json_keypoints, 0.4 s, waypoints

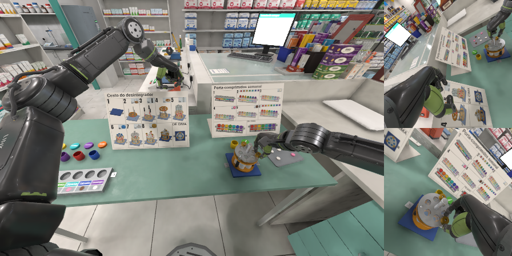R 497 -200 114, 0 0 -100, 97 26 0, 8, tips 10 30 124, 19 61 126, 7 45 69, -10 41 63, -22 40 56. L 604 200 321, 0 0 -100, -64 77 0, 16, tips 17 -25 107, 17 -69 108, 7 -44 74, -10 -41 66, -21 -39 60. Base. Camera 107 16 551, 74 14 -65, 19 -98 0
{"right": {"points": [496.5, -199.6, 234.3, 483.6, -203.1, 114.2, 510.6, -195.9, 114.3], "thumb": [9.8, 29.8, 124.4], "index": [19.4, 60.8, 125.7], "middle": [6.5, 44.7, 69.3], "ring": [-9.8, 41.3, 62.6], "little": [-21.7, 40.5, 56.1]}, "left": {"points": [604.0, 200.5, 440.9, 592.1, 213.7, 320.9, 615.4, 186.0, 321.0], "thumb": [17.1, -24.9, 106.7], "index": [17.1, -68.7, 108.1], "middle": [6.6, -43.5, 73.7], "ring": [-10.2, -40.6, 66.1], "little": [-21.2, -39.3, 59.6]}, "base": [0.0, 0.0, 0.000]}

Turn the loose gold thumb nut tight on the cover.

{"right": {"points": [496.2, -199.5, 234.0, 481.9, -203.6, 114.0, 511.5, -195.2, 114.1], "thumb": [14.8, 25.9, 124.3], "index": [15.2, 65.1, 125.6], "middle": [6.5, 44.6, 69.0], "ring": [-9.9, 41.3, 62.3], "little": [-21.1, 40.6, 55.2]}, "left": {"points": [603.9, 201.0, 441.0, 592.1, 214.5, 321.0, 615.3, 186.4, 321.0], "thumb": [16.4, -24.8, 106.9], "index": [17.0, -67.9, 108.1], "middle": [6.6, -43.8, 73.2], "ring": [-10.3, -40.2, 65.7], "little": [-20.8, -39.4, 59.7]}}
